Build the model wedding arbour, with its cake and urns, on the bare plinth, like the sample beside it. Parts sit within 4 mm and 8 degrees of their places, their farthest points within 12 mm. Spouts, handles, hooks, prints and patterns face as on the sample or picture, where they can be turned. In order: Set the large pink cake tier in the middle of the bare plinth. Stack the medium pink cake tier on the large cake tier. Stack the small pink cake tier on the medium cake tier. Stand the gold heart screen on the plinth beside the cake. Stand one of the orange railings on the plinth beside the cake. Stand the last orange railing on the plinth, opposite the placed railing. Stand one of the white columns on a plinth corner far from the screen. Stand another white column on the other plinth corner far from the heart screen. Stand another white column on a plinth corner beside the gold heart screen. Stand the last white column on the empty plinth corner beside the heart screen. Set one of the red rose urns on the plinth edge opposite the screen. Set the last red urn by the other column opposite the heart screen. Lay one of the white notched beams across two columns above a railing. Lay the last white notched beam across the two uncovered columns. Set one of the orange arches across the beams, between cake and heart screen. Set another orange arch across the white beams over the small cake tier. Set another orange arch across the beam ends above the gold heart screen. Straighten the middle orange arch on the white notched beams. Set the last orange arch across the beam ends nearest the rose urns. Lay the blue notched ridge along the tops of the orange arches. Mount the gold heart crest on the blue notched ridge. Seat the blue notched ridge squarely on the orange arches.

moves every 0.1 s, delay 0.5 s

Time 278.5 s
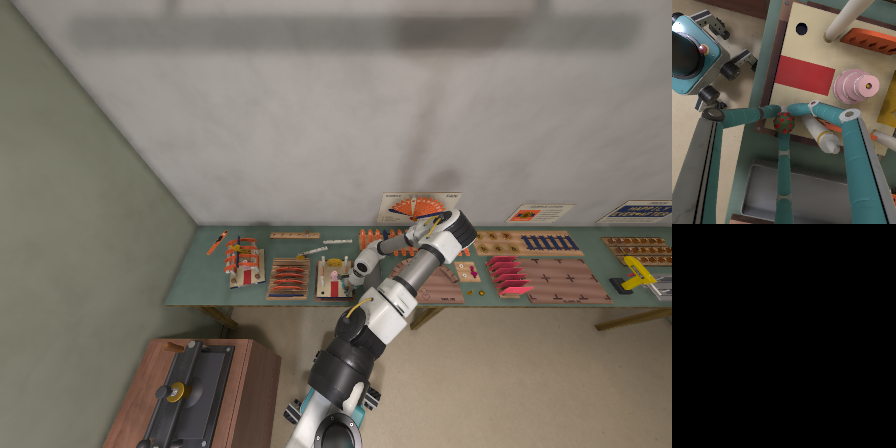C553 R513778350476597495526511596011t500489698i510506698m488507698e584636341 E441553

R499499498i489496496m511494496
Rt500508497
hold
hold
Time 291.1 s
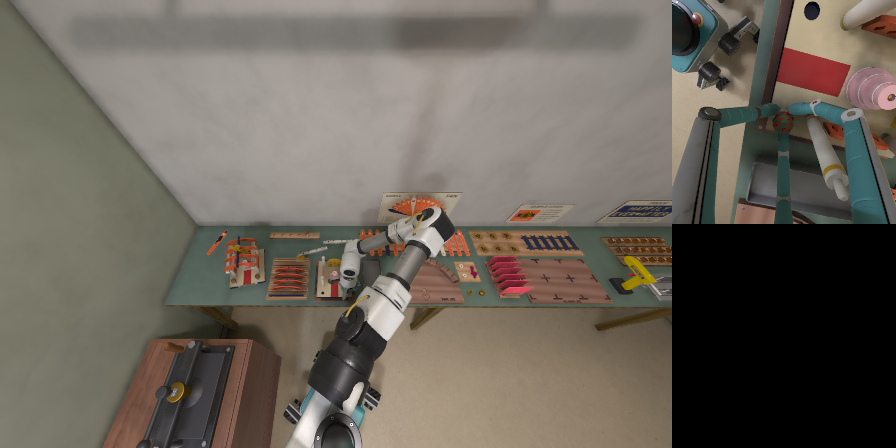C553 R513783349497600497527504596017t500486698i512507698m486507697e575645351 E441553

R500498498m496502502
Ri500500501m496503501
Ri499500500m496503501
Ri499499500m497502501
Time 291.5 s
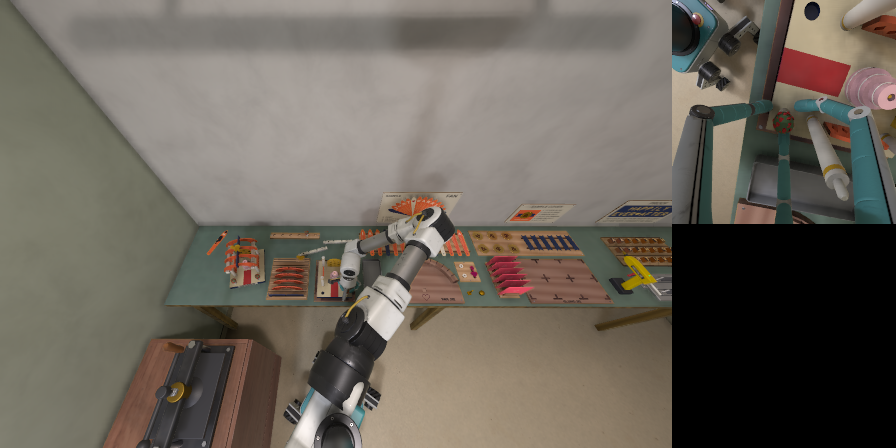C553 R513783349497600497527504596033t500476699i520511699m480511698e576645351 E441553

R499499499
hold
hold
R500491499
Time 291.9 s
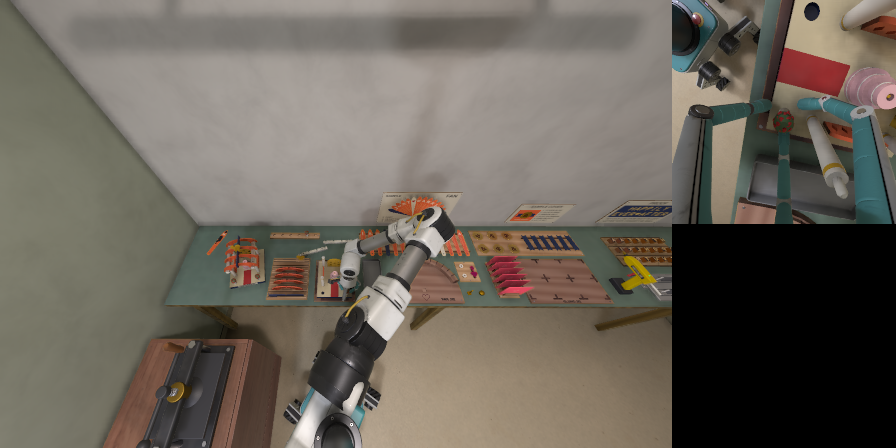C553 R513782349497600497527504596038t500475699i523513700m479512700e576644351 E441553

R500482498
R500467498500501500500m501499499
R499456498m502499499
R499450499500503500500
R498450500500504500500e517476474
R497454502500505499500
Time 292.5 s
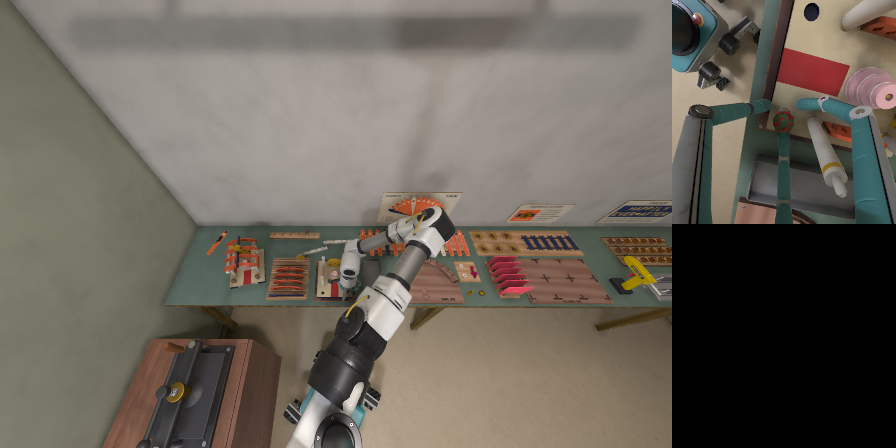C553 R513782349497600497527504596039t500475699i522513700m476514700e576644351 E441553

R495459506500504499500
R491464511500504499500
R487468517500504500500
R482473527501505500500
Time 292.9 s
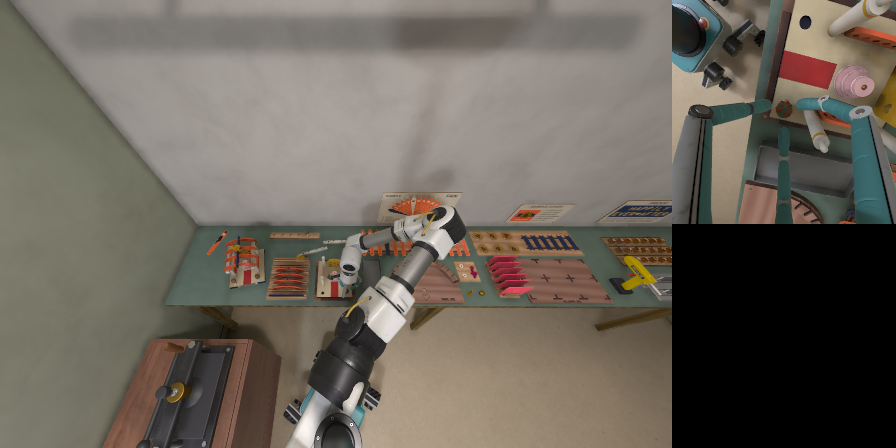C553 R513769349497600497529503596038t500475699i522513700m477513700e580636345 E441553

R477479535501505500500
R471488544501506499500
R467497551501507499500
R464504554501507500500
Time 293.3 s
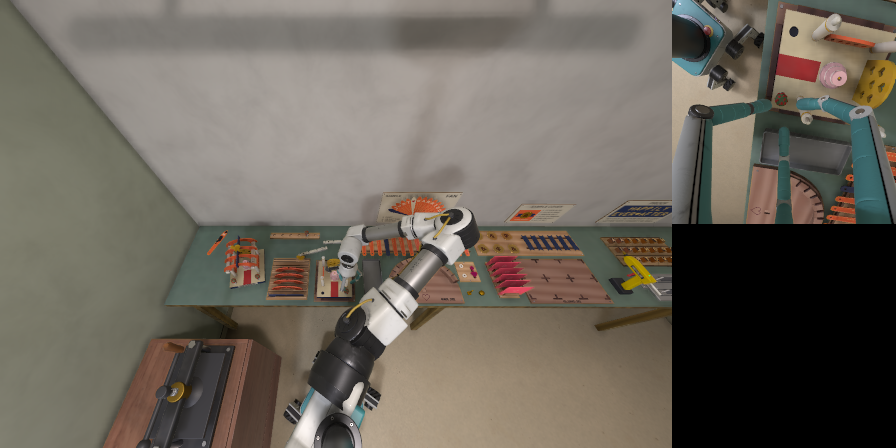C553 R511755351498600498534503594038t500475699i522513700m478513700e584631339 E441553

R464507555501508500500
R464508555501508500500
R464508555502508499500
R464509555502507499500
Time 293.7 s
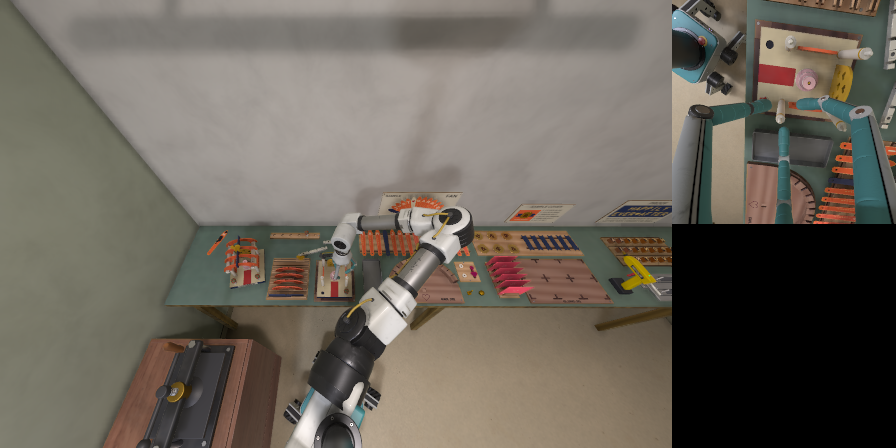C553 R503747364498600498540502592038t500475699i522513700m478513700e579636345 E441553

R464509555502507500500
R464508555502507500500
R464508554502507500500
R464507554502507500500
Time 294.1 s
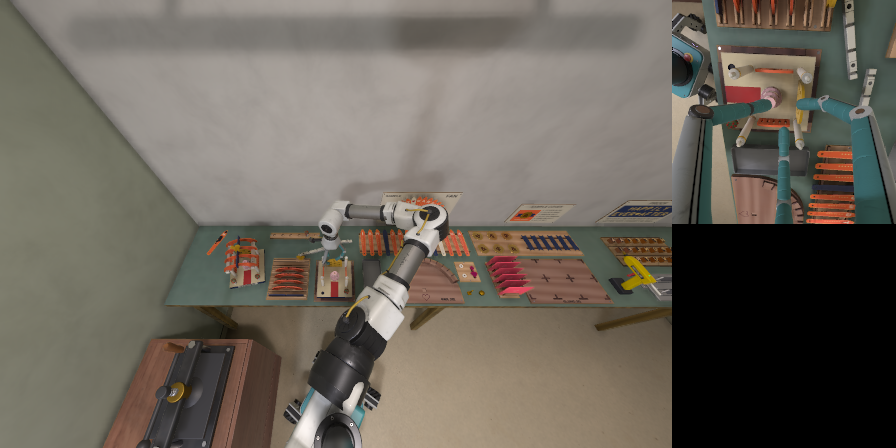C553 R492749381499600499547502588038t500475699i522513700m478513700e572645354 E441553

R465508554502508500500e447537517
R465510554502508500500
R466512554502507499500
R468518549502506499500
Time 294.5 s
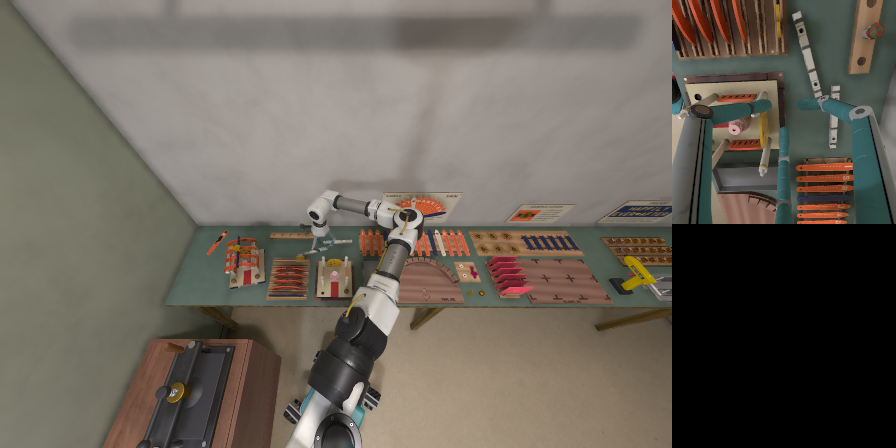C553 R478753402499600500555501583038t500475699i522513700m478513700e556664364 E441553

R472522542503506499500
R480526531503506500500
R487527521503505500500
R493525512
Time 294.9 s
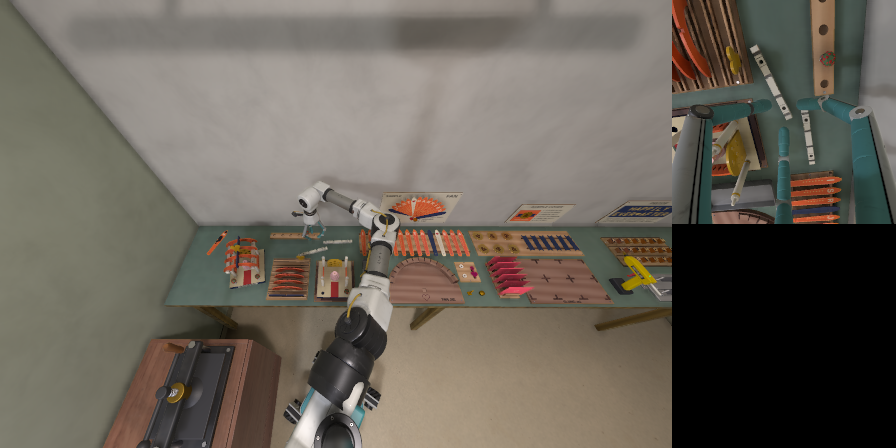C553 R468756418499600500562501578038t500475699i522513700m478513700e543674368 E441553

R497521506502502500500
R499513502
R500506500501501500500
hold
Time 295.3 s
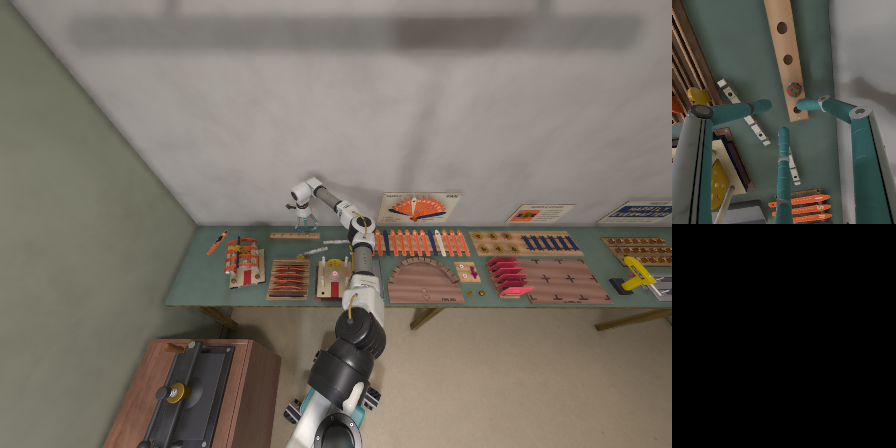C553 R458764433500600501568499574038t500475699i522513700m478513700e523681370 E441553

hold
hold
hold
hold
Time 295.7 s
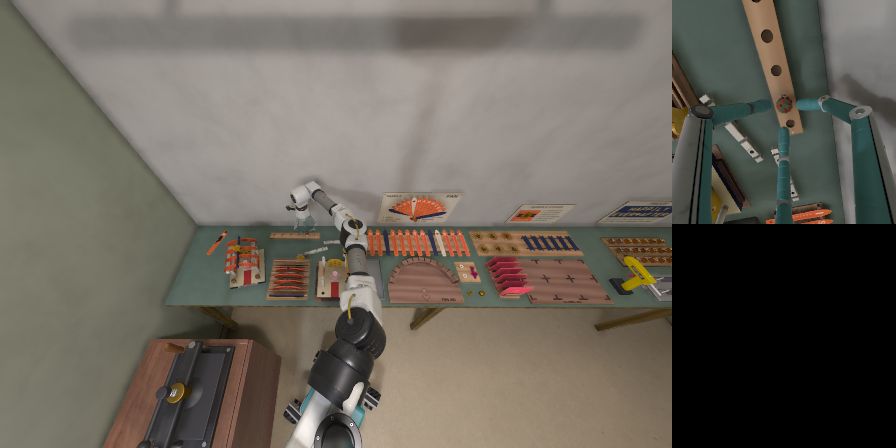C553 R456772437500600502570498572038t500475699i522513700m478513700e517685370 E441553

R501497497
R502497497
hold
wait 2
R500503498
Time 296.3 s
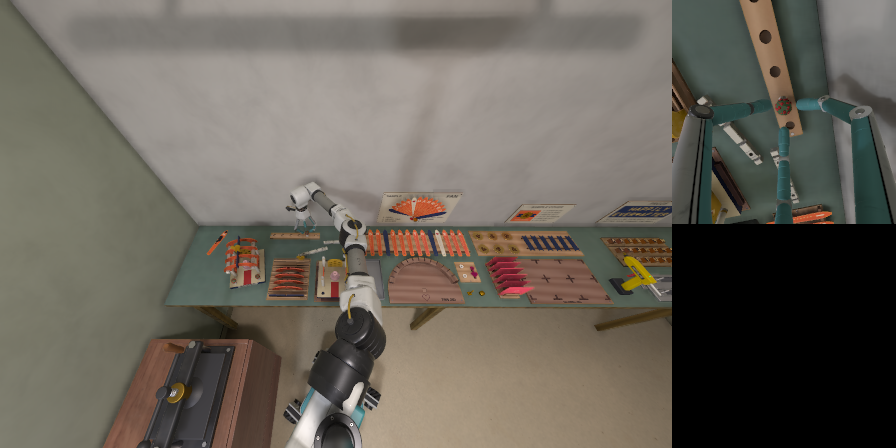C553 R456772438500600503570498571038t500475699i522513700m478513700e516685370 E441553

R500507499
R500512499
R501514499t500502500i497499500m503498500
R501513498t500504500i495498500m504497500
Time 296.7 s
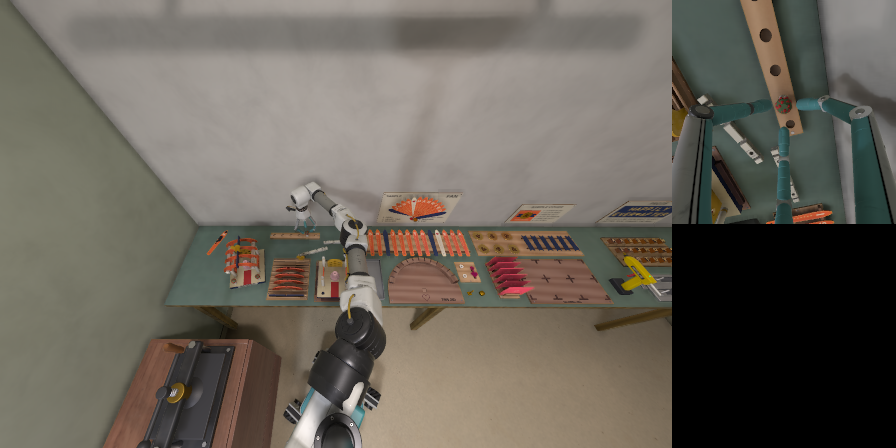C553 R457772437500600503570498571038t500475699i522513700m478513700e517685370 E441553

R501510498t500504500i495498500m504497500
R500506498t500504500i496497500m504497500
Rt500504500i496497500m505498500
Rt500504500i496497500m505498500
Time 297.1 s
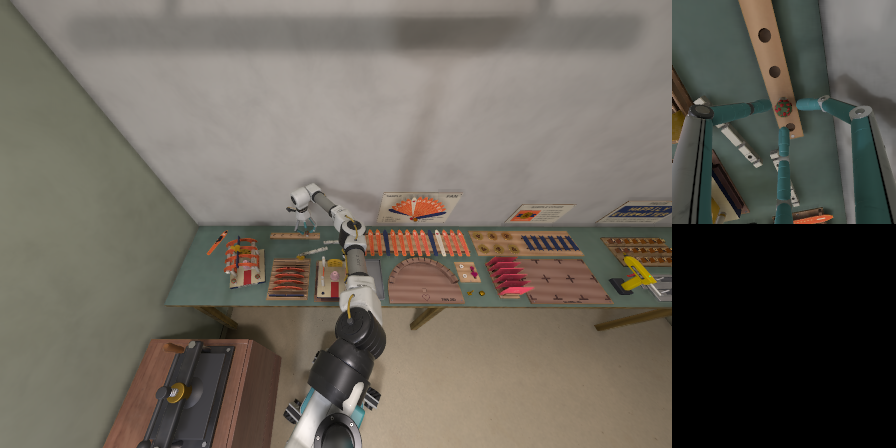C553 R456775438500600502570498571038t500475699i522513700m478513700e516686370 E441553

R501498498t500500501i499500500m501500500
Rt500503499i494496498m506496498
Rt500508497i488493495m512493495
R501494498t500513495i484491493m516491493
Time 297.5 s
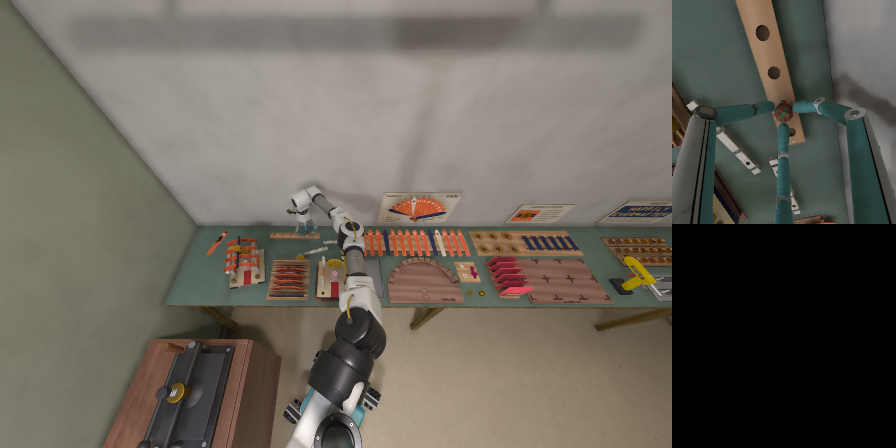C553 R456779438500600502570498571025t500481699i516509700m484509700e515688369 E441553

R501487498t500512496m515491494
R501478496
R502472492500498500500
R505468483500495500500
R509466471500493500500
R513466458500491500500
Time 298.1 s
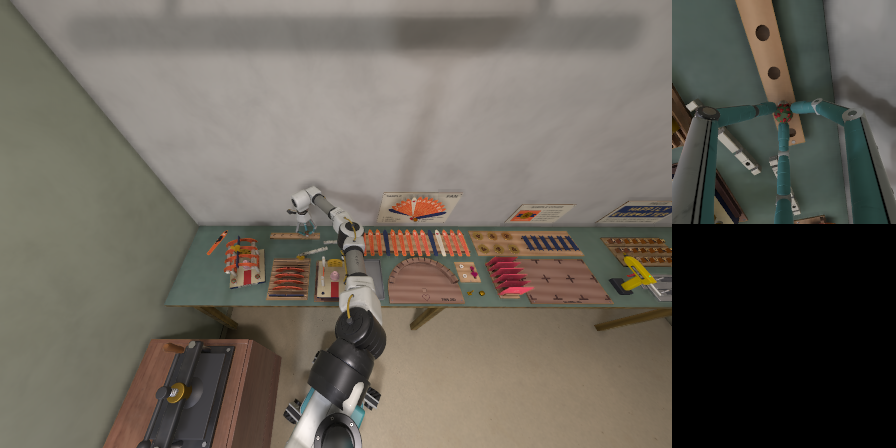C553 R457779438500600503570498571021t500483699i515508699m485508699e515687369 E441553

R516467446500489501500
R518469439499488500500
R519471435499488500500
R519473434499488500500
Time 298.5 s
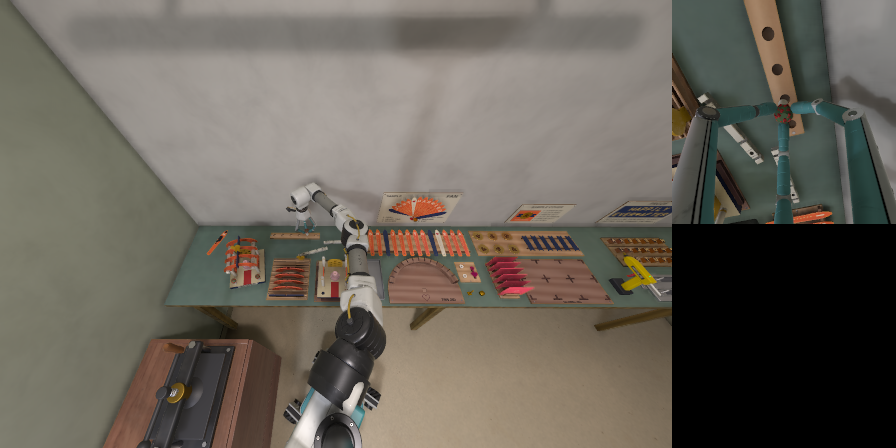C553 R457771436500600503569498573021t500483699i514508699m485508699e520684370 E441553

R519474434499488500500
R519475434499488500500
R519474434498488500500
R519475434498488500500
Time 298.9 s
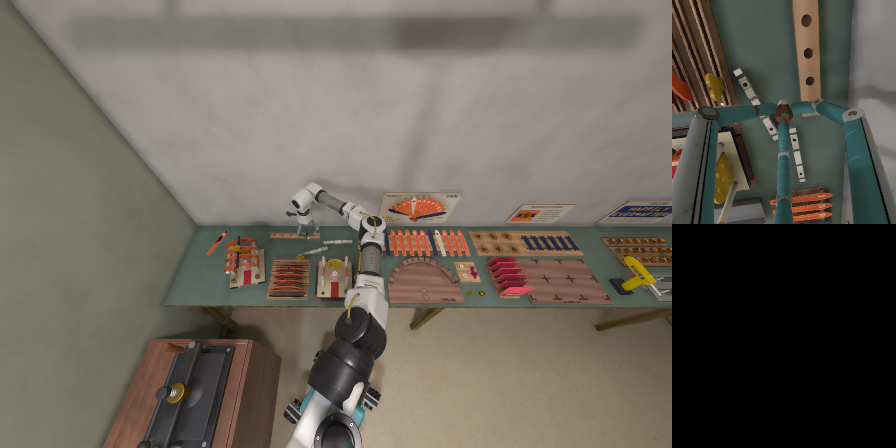C553 R462760418500600504558497581021t500483699i514508699m485508699e541675368 E441553

R519474434499488500500
R519475434499488500500
R519476434499488500500
R519481435499488500500
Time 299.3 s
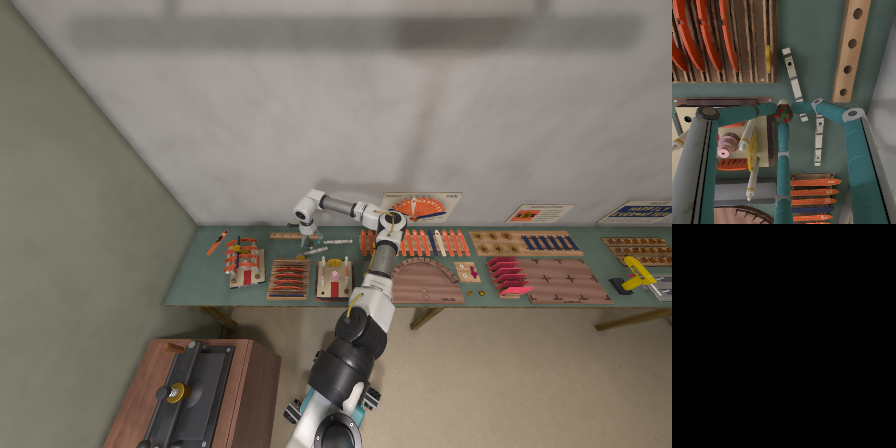C553 R469751397499600504546497589021t500483699i514508699m485508699e555665365 E441553

R518488437499489500500e519482485
R516500445499490499500
R513512456499491499500
R509523469499493500500
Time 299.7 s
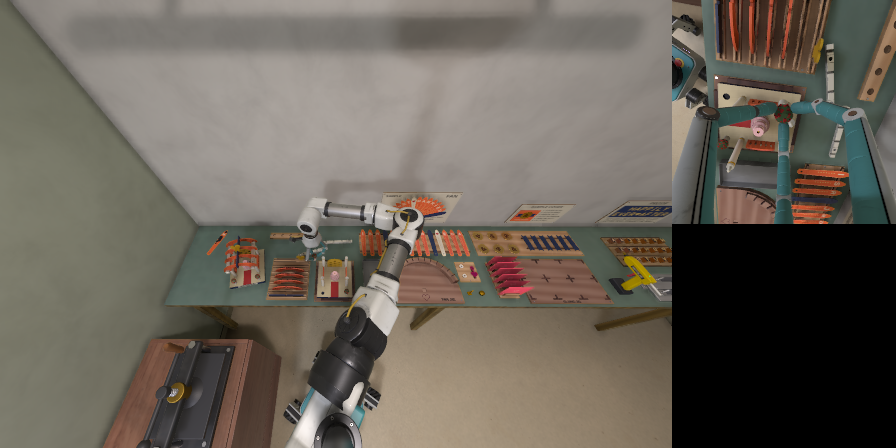C553 R475743375498600504533497594021t500483699i514508699m485508699e564655360 E441553

R506530478499493500500
R504538486499493500500
R502548492500491500500
R501553496500491500500
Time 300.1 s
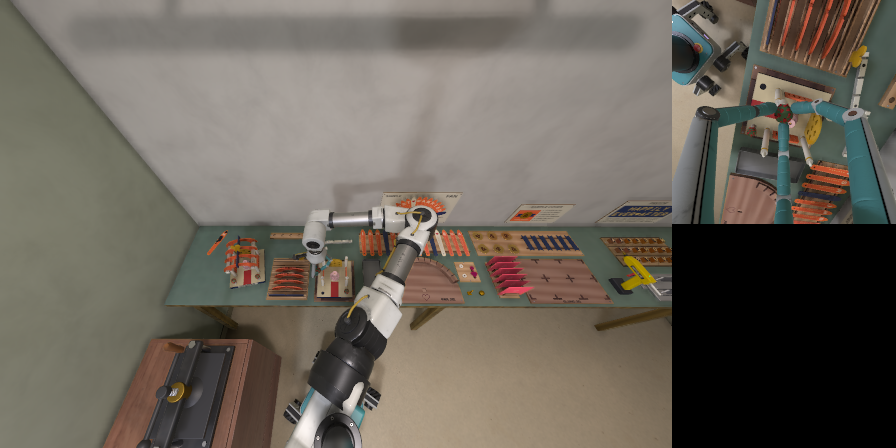C553 R480740358498600504522497597021t500483699i514508699m485508699e569650357 E441553

R501553498500491500500
R500546498500492500500
R500535498501494500500
R500523498i486491495
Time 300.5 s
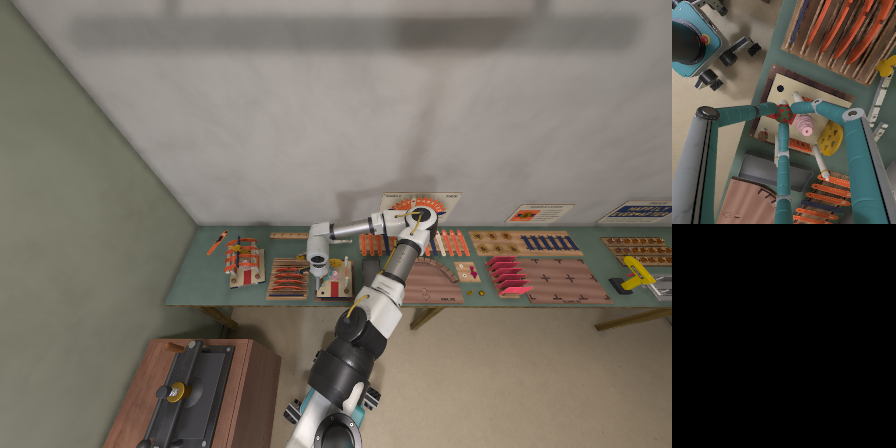C553 R483749349498600503514497599021t500483699i514508699m485508699e569651357 E441553

hold
hold
R501500498
hold
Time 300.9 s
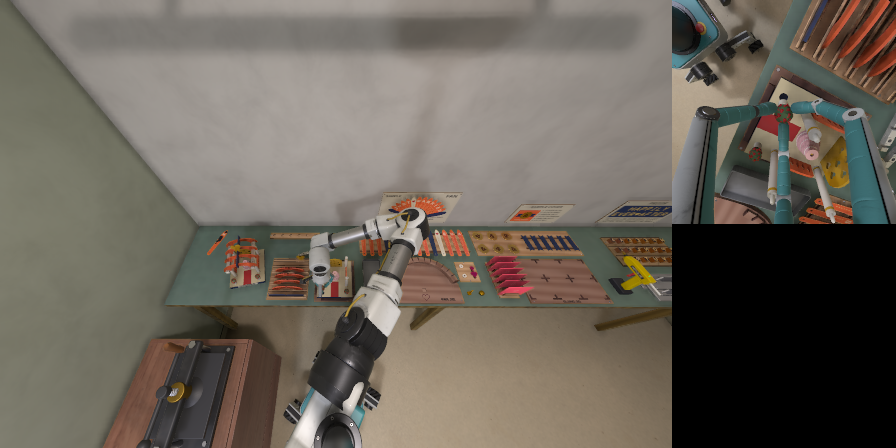C553 R483767348498600502503498600021t500483699i514508699m485508699e564657361 E441553

hold
hold
hold
R499499499
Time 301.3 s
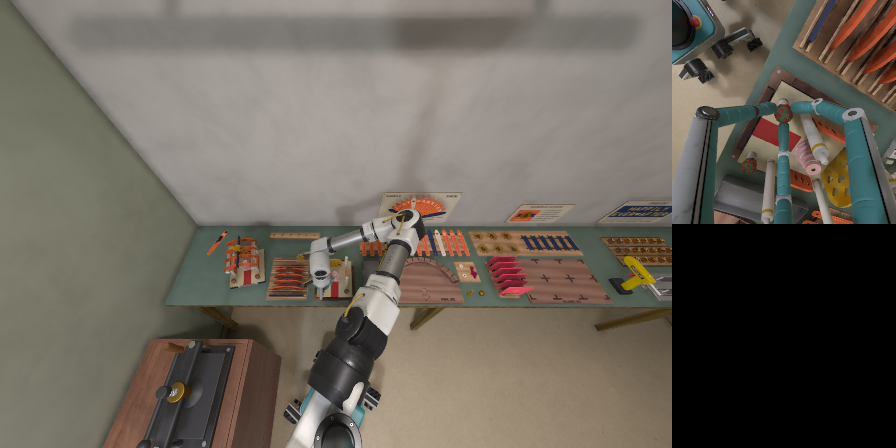C553 R483773348498600503500497600021t500483699i514508699m485508699e562660362 E441553

hold
hold
hold
hold
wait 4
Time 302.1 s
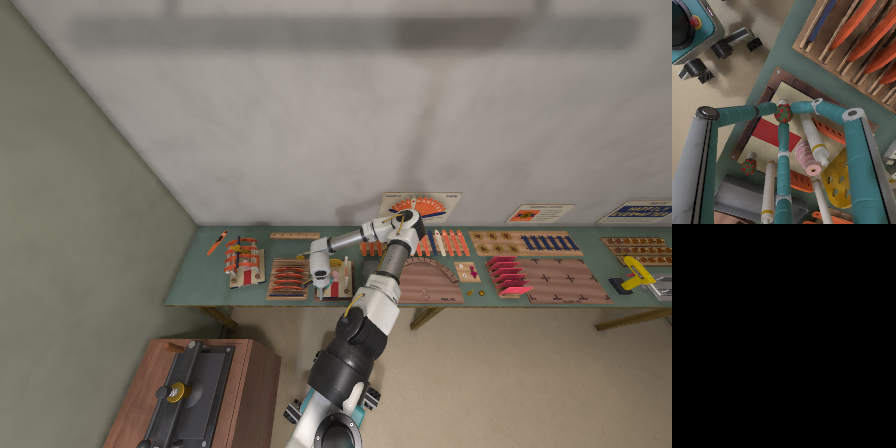C553 R483773348498600503500497600021t500483699i514508699m485508699e562660362 E441553

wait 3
R501499499
R501500499
R501502499
R501503499
R501504499
R500504499
R500505499
R500505499
R500505499
hold
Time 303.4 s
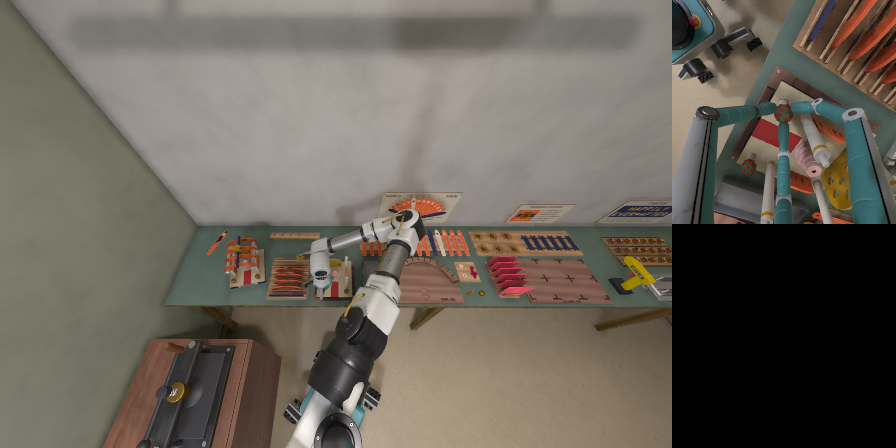C553 R484774349498600503500497600021t500483699i514508699m485508699e562660362 E441553

R500501498
R500500498
hold
hold
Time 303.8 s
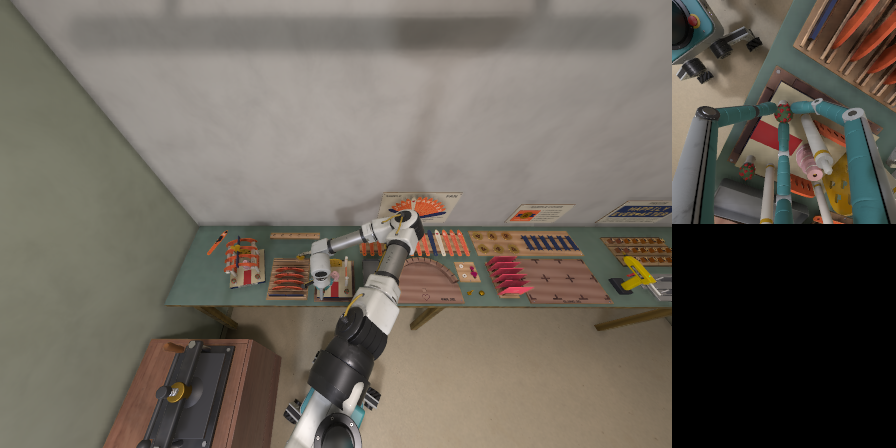C553 R484776349498600503500497600021t500483699i514508699m485508699e562661362 E441553

Rt500505499i492495498m508495498
Rt500499500i500500501m500500501
Ri501500500m499500500
Rt500498500i501501500m499501500
Rt500498500i502501499m498501499
Rt500497500
R500498499t500496500i504502500m496502500
Ri504502500m496502500
hold
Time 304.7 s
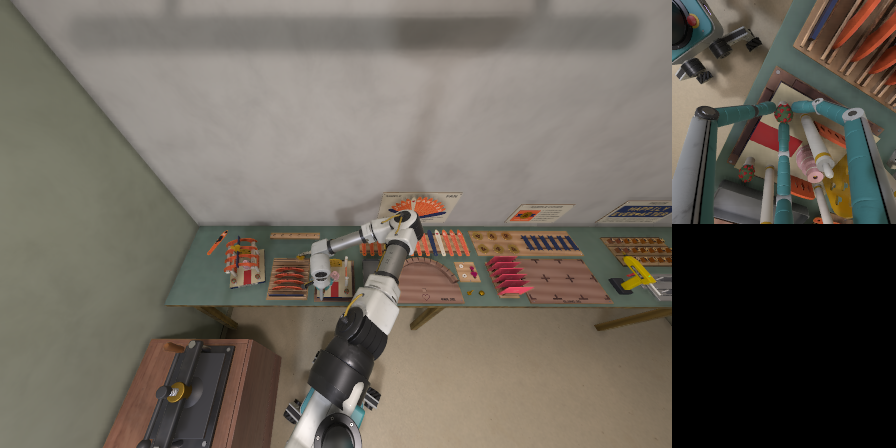C553 R483777349498600503500497600024t500481699i516509700m484509700e561662362 E441553

Rt500499500
hold
hold
R500491498
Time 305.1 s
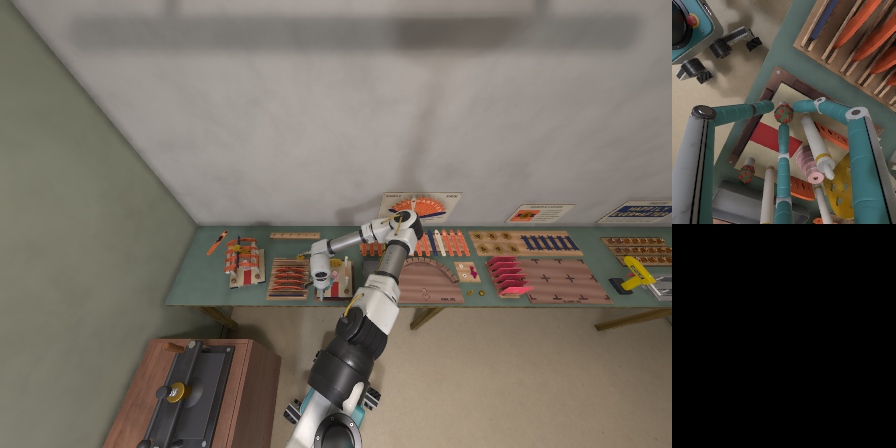C553 R483777349498600503500497600031t500477699i519511699m481511699e561662362 E441553

R500481498500499500500t500497500i502502500m498502500
R500466498500498500500
R500456499500497500500i502501500
R499452502499497500500
R499454505499496500500
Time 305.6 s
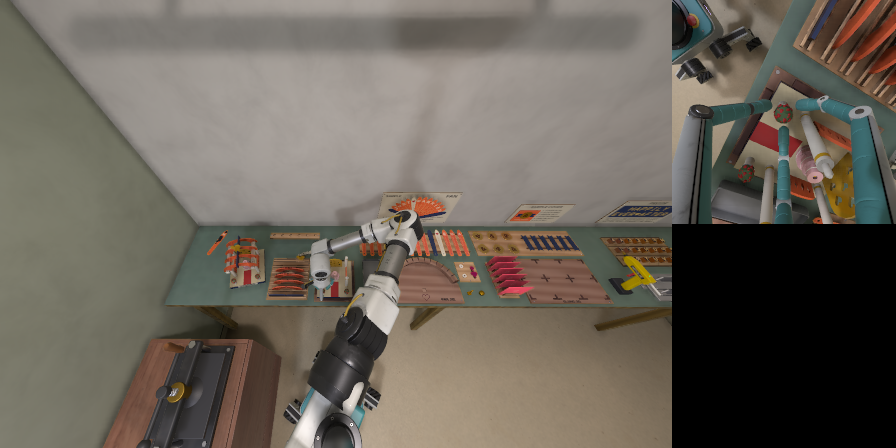C553 R483777349498600503500497600036t500476699i521512699m479512699e561662362 E441553

R497459510499496499500
R496464515500496499500
R493471524500496499500
R490478533500496500500
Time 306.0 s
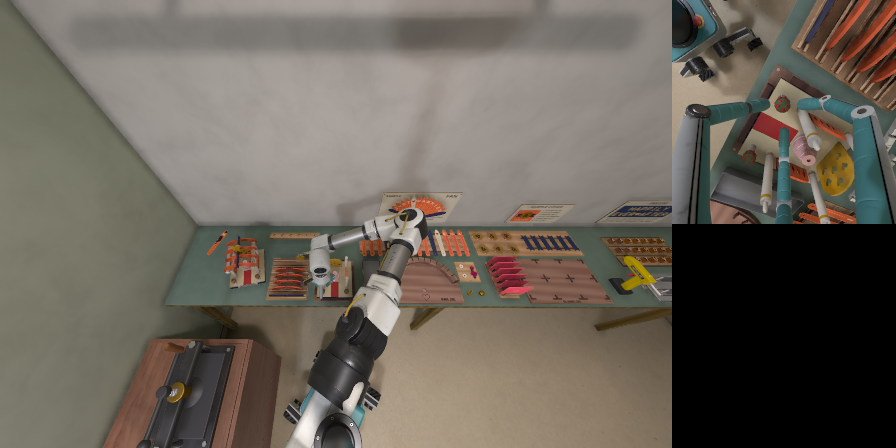C553 R483766349498600503498497600041t500473699i523514699m477514699e564657361 E441553

R487489545500496500500
R485498554500495500500
R483507560500494499500
R483512562500494499500
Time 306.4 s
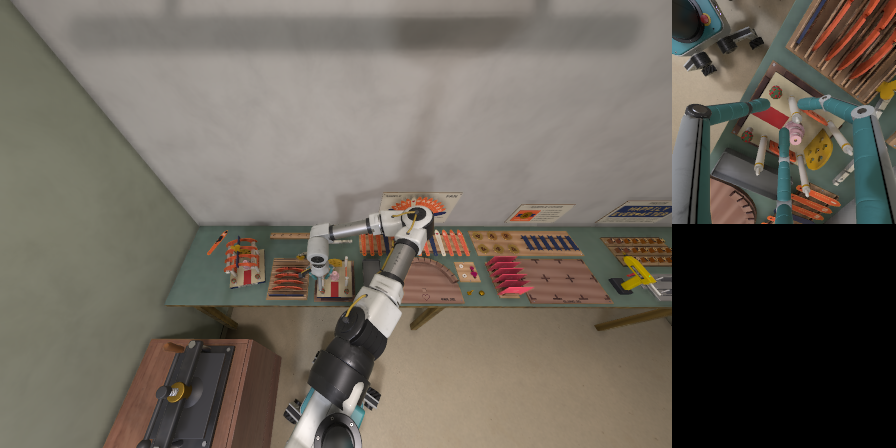C553 R482753353498600502494498600041t500473699i523513699m477514699e567652358 E441553

R483514562500494500500
R483515562500494500500
R484518559501494500500
R485522555501495500500
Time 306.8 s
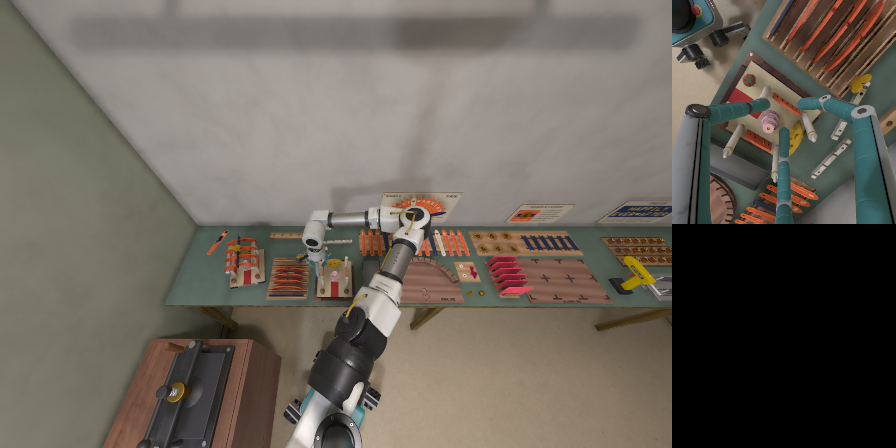C553 R477750371499600501487499599041t500473699i523513699m477514699e564656361 E441553

R487526547501495500500
R490529538501496500500
R492533529501496499500
R494536522501496499500
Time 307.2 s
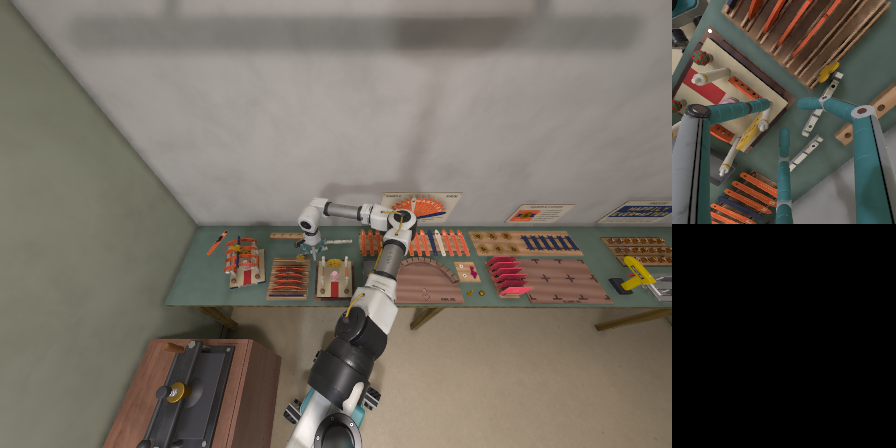C553 R472755390499600500481500598041t500473699i523513699m477514699e558663364 E441553

R496538515501496500500e481518503
R498538510501496500500
R499532505
R499524502501498500500
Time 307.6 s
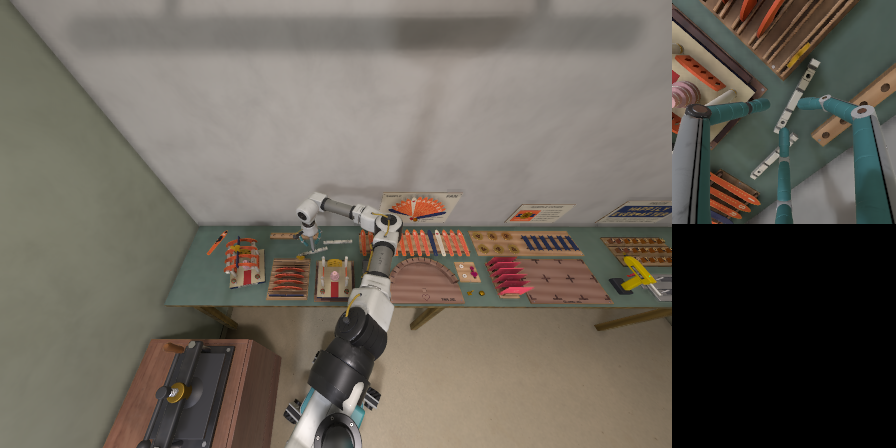C553 R468764406499600500476500597041t500473699i523513699m477514699e548672367 E441553

R500514500
R500506499500499500500
hold
hold
